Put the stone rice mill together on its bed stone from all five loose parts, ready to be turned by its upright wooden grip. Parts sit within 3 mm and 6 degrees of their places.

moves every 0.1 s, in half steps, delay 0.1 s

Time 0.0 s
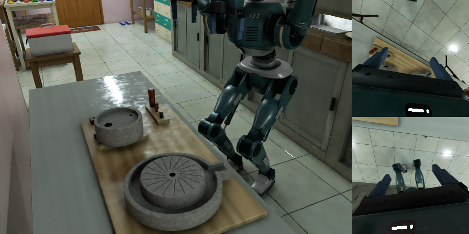C529 R499569600500600500433500574110e488529673 L536570532499600500568501427110e609528544

hold
B501501499
B505504497
B510509495
B516513492
B521517489
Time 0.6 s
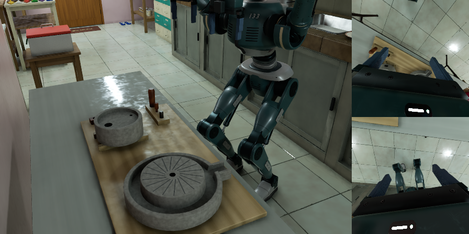C529 R499569598500600500433500574110e488529671 L535569530499600500568501426110e608528541

B525520486
B529524484
B533527482
B537530480
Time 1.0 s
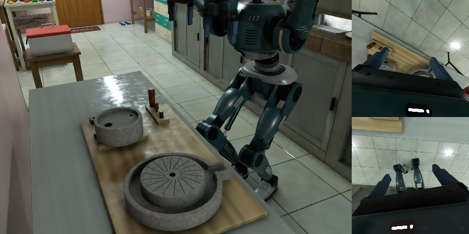C529 R495569589500600500436500577110e487529662 L528569519499600500565501424110e602528527

B540532478
B542534477
B543535476
B545536475
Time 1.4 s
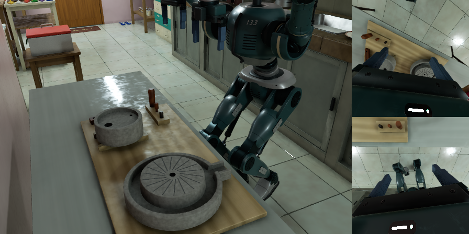C529 R487569573500600500441500581110e485529647 L516570501499600500559501420110e590528505

B546537475
B546537475
B546536475
B545535476
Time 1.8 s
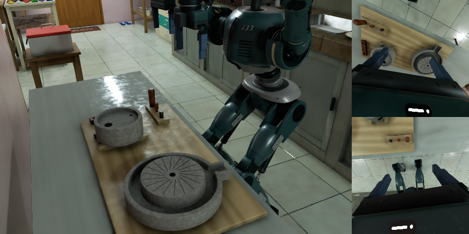C529 R478569556500600500448500585110e481529630 L501570482499600500553501415110e575528481

B543534477
B541533478
B537531479
B534528481
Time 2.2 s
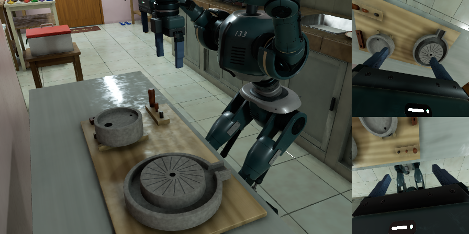C529 R467569541500600500454500589110e475529614 L486570465499600500547501412110e559528459

B530525483
B527522486
B522518488
B517514490
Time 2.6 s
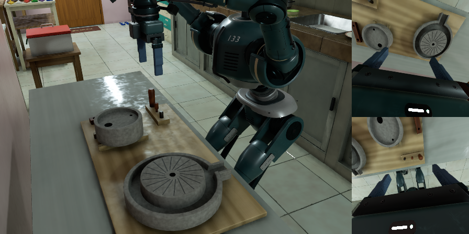C529 R459569530500600500459500591110e471529603 L473570453499600500542501409110e547528443

B512510493
B507506496
hold
hold
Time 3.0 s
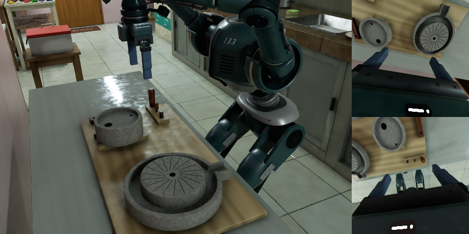C529 R456570525500600500461500592110e469529598 L468570449499600500540501408110e541528437

R495510512500504500460 L502518524500494500460
R489520521500510500460 L505540546500488500460
R482530531500514500460 L506556567500482500460
R480536537500518500460 L507564579500478500460e493490516
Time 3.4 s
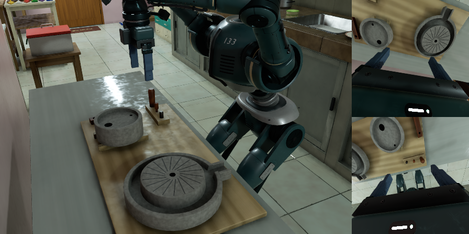C529 R455572528500600500464500593098e469530600 L469574454499600500544501410099e541528437

R477540543500520500460 L509570585500478500460e486488523
R475544546500522500460 L509572585500478500460e480492527
R475544548500522500466 L509572585500478500464e474494530
R475544546500522500500 L508572587500476500500e468494536
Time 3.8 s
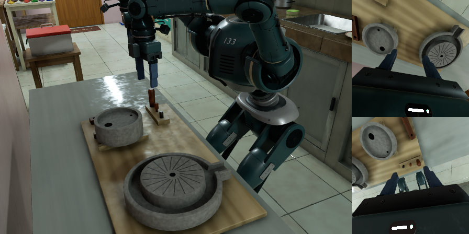C529 R450580537500600500478500598062e468534609 L470589471499600500558500419063e538526441

R475544546500522500500 L508572587502476500500e463494542
R475544546500522500500 L509572585502478500500e461496548
R475544546500520500500 L509572585500478500500e456500555
R475544548500520500500 L511572585500476500500e454504561
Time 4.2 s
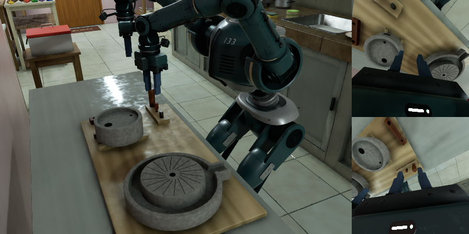C529 R444590547500600500495500600037e467539618 L472604490499600500572500430036e530525451

R475544546500522500500 L509570585502476500500e456506567
R477542545500522500500 L509570585502478500500
R479538541500518500500 L509570583500478500500
R482534535500516500500 L509566579500478500500
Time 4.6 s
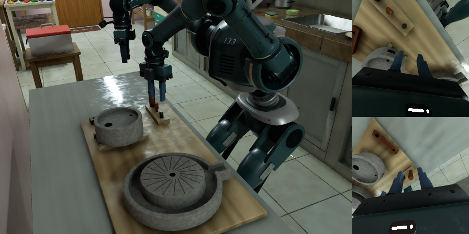C529 R439600557500600500510500599037e468546626 L474620509500600500583500444036e520526466

R484526527500512500500 L506552565500482500500
R489516519500510500500 L505538544502488500500e474524528
R495508510 L502520524e484518505
Le494508498
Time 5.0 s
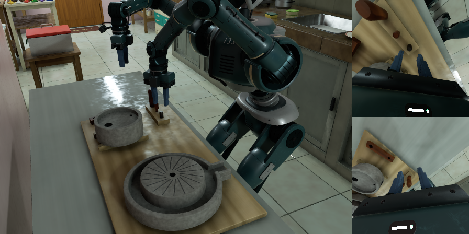C529 R436606563500600499520500598037e468550631 L475632523500600499589499455036e513531478

hold
hold
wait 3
L498500498
hold
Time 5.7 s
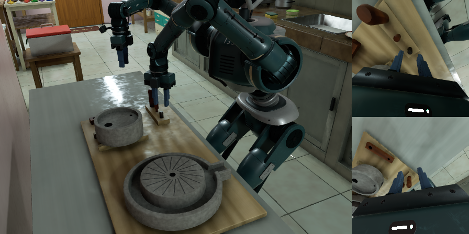C529 R436606564500600500521500598037e469550631 L475633524500600500589500455036e512532478

hold
hold
L498520498e488514493
L498540494e477530488
L498546496e473536486
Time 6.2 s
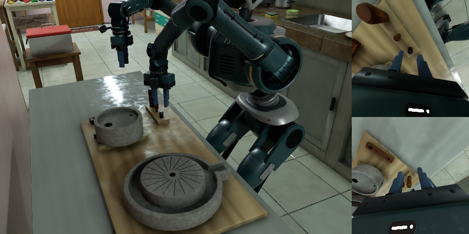C529 R436606564500600500521500598037e469550631 L475634523500600500589500455036e511533477

L500538498e477534488
R500500500 L500522500e486522493
L500508500e496508498
hold
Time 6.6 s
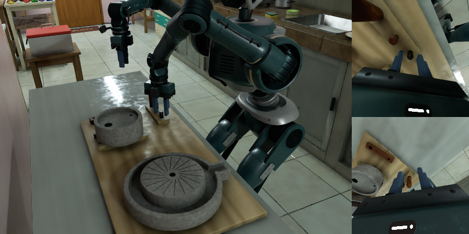C529 R436606564500600500521500598037e468550631 L475642522500600500590500455036e506540475

L500500500500500500464
hold
hold
hold
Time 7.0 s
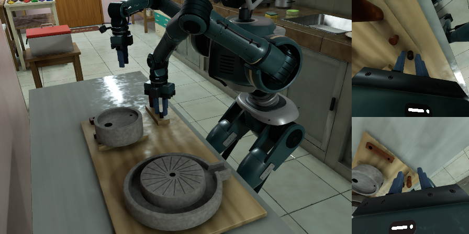C529 R436606564500600500521500598037e468550631 L474642523500600500590500455021e506540475

hold
hold
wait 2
L500474498
L500452494
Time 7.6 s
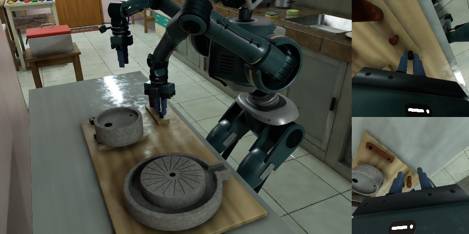C529 R436606564500600500521500598037e469550631 L475642522500600500590500455015e506540475

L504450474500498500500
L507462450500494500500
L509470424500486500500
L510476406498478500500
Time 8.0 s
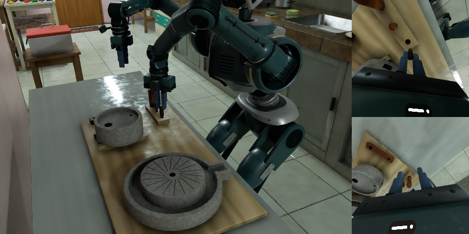C529 R436606564500600500521500598037e468550631 L475632515500600500591500458015e512535468

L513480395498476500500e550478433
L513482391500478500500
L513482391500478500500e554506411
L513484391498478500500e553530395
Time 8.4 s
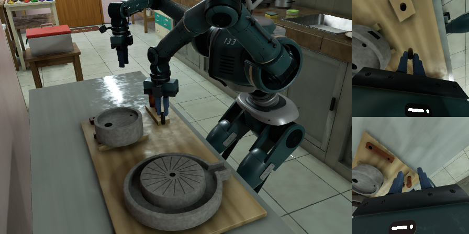C529 R436606564500600499521500598037e468550631 L478628492499600501597501474007e522531452

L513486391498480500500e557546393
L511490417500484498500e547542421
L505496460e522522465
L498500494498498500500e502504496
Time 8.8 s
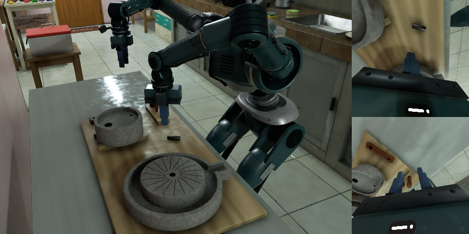C529 R436606564500600500521500598037e468550631 L481625472500600501599500488000e534539431

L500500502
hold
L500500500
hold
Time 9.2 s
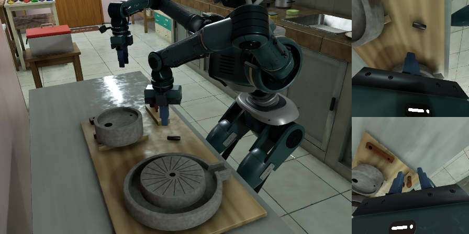C529 R436606564500600500521500598037e468550631 L481625472500600500599500488000e535539431

L502502504502492500538
L507508510508474501500e503522480
L513514519516452501500e510528473
L514522527522434503500e516534469
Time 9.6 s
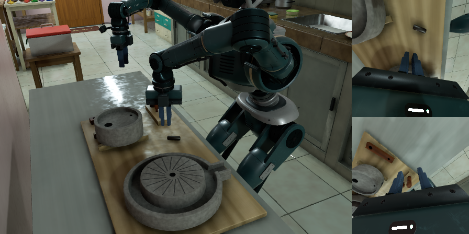C529 R436606564500600499521500598037e469550631 L482626474499600504600501501014e535541429

L516524533524422506500e520528471
L514524535523418510500e524528469
L514522533521418513500e524532469
L512522529519424515500e517522479
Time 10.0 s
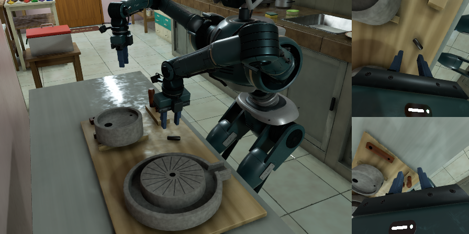C529 R436606564500600500521500598037e468550631 L485631481487598518583501555038e539547423

L508520525517430515500e509512491
L509518521513434515500e497530488
L509518519509434517500e485560481
L505514516507438518500e473568486
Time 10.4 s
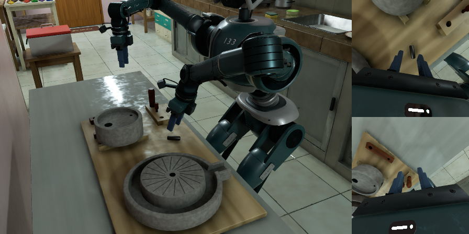C529 R436606564500600499521500598037e469550631 L487636486467593516545500589038e541552419

L503512512505450516500e468548500
L501506508503466512500e474522506
L502504504504484506500e488506505
hold
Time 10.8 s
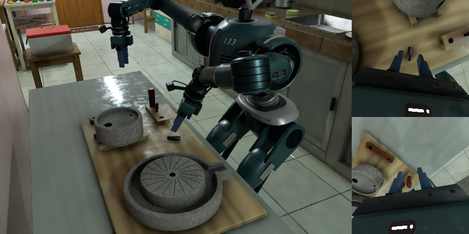C529 R436606564500600500521500598037e469550631 L488638489453588507515500599038e535563418

hold
hold
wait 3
L500500500498498500500
hold
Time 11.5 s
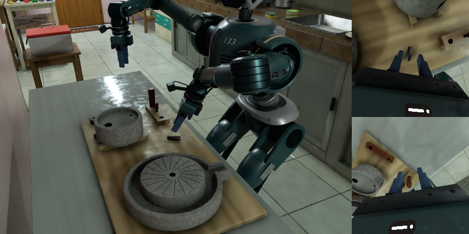C529 R436606564500600500521500598037e468550631 L488638489453588507514500599038e535563418

hold
hold
L502518500502502498500
L504536500
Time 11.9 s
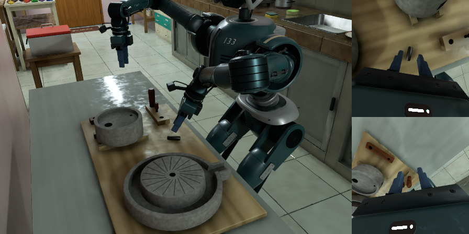C529 R436606564500600500521500598037e468550631 L488638489453588506513500599038e534562419

L502540500
L502534500
L500532500
L500528500
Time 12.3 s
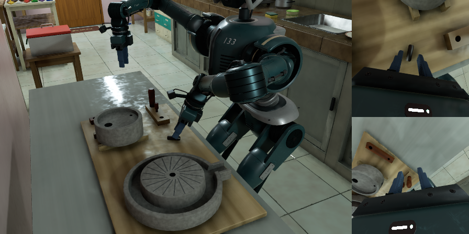C529 R436606564500600500521500598037e468550631 L489646489454588507514499599038e532568418

L500518500
hold
hold
L500498500500500500462
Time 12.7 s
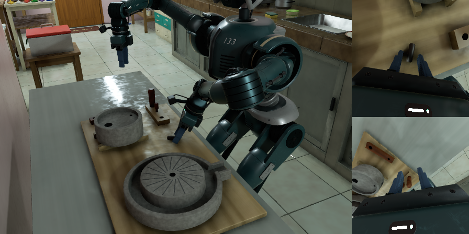C529 R436606564500600500521500598037e468550631 L489650489454588507514500599038e531572418

hold
L500500500
hold
hold
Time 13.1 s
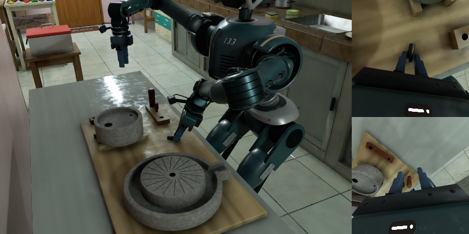C529 R436606564500600500521500598037e468550631 L489650489454588507514500599017e531572418

hold
hold
hold
L498480494e510478499
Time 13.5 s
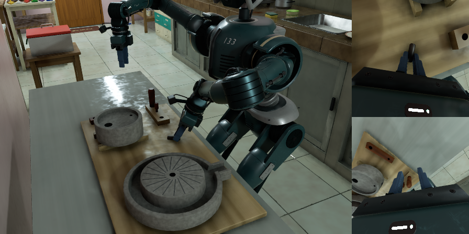C529 R436606564500600500521500598037e468550631 L489650489454588507514500599015e531572418

L497460484500500498500e526460494
L498454468499502492500
L499460454495506482500
L498464440492512465500e545470489
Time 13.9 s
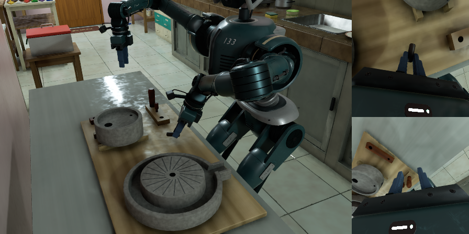C529 R436606564500600500521500598037e468550631 L489643485456590507515500599015e537565416

L500466432489516453500e528480494
L503464424489516447500
L503458416487518447500
L502456408483520447500
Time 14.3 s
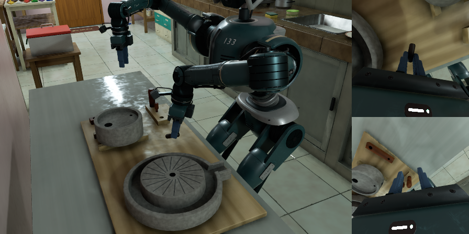C529 R436606564500600500521500598037e469550631 L489635470486599503524500597015e544559415

L500454404481520447500
L500454402479518449500
L500452400477518450500e456478531
L499452398473518448500e447472543
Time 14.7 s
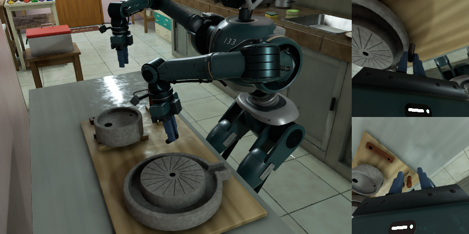C529 R436606564500600500521500598037e469550631 L489625450524597491537499593015e539556419

L497452396470520444500e439482548
L497462398466522442500e433502548
L496480402462524439500e426508557
L497500422463522446500e428508563
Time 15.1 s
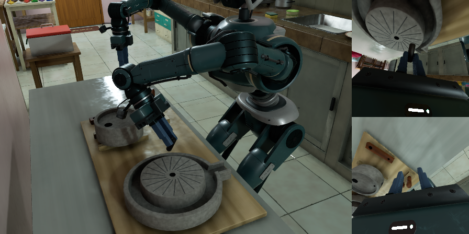C529 R436606564500600500521500598037e469550631 L488616428557576468550499587015e527553428

L497518452471518460500e443518550
L499522478479512477500e464520530
L501514492
hold
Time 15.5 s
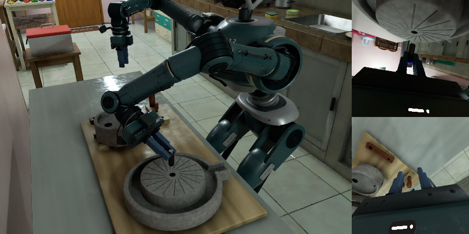C529 R436606564500600500521500598037e469550631 L488618416571548448560499580015e515556438

hold
L500518498
L502532498
L502530498
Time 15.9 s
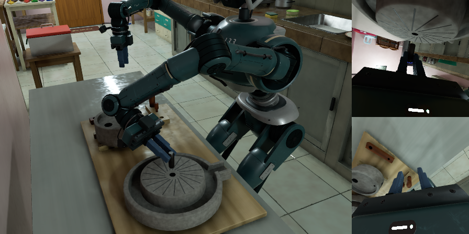C529 R436606564500600500521500598037e469550631 L488619416570547447560500580015e514557438

L500522500
L500518500
L500516500
L500516500
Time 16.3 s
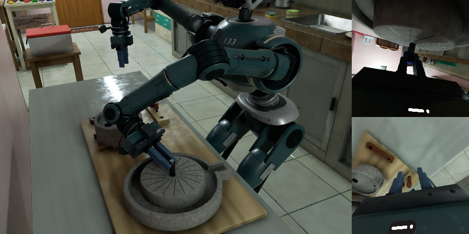C529 R436606564500600500521500598037e468550631 L488625416570547447560500580015e513560437

L500518500
L500516500
L500516500
hold
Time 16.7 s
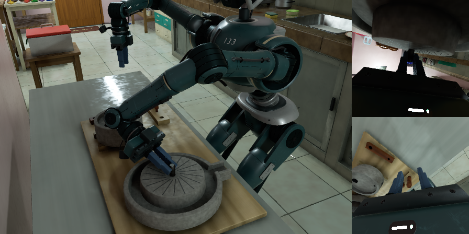C529 R436606564500600500521500598037e468550631 L488629416571547447560500580015e512563438

hold
hold
hold
L500500500500500500511
